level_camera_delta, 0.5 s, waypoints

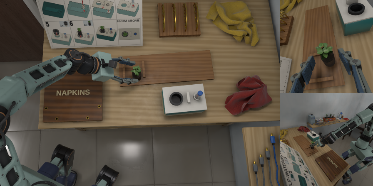R -34 1011 346, 70 70 11, 16 0 -99, 65. Base. Camera 1105, 0 97 25, 100 0 0

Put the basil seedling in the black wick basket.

R513516502500500500500 B500500500
